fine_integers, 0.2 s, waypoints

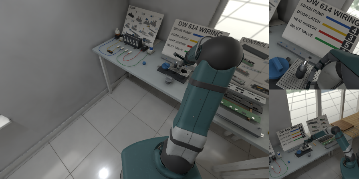R 610 -291 85, 24 18 -96, 62 -79 1, 13, tips 15 27 124, 16 67 126, 6 45 63. Base. Camera 14 159 657, 61 -11 -78, -18 -98 0
61028,-29105,8493,-28518,-9883,-4351,1347,1496,2732,12406,1572,6695,12551,644,4463,6271,0,0,0

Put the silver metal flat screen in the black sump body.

61047,-29099,8429,-28523,-9862,-4281,3,1547,2827,12358,1572,6544,12500,642,4465,6260,-1,0,2
